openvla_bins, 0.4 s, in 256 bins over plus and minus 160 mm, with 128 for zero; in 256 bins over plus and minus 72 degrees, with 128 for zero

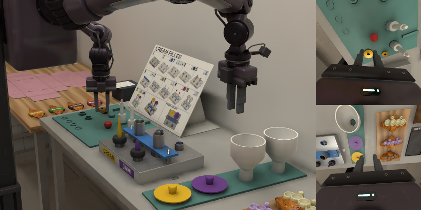R 211 5 1401, 1 94 33, 51 28 -81, 28. L -212 12 1967, 0 94 33, 100 -3 9, 28. Base. Camera 1613, -1 -94 -33

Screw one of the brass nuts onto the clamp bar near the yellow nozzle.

128 128 128 128 128 128 64 171 129 78 128 75 110 0 128 128 128
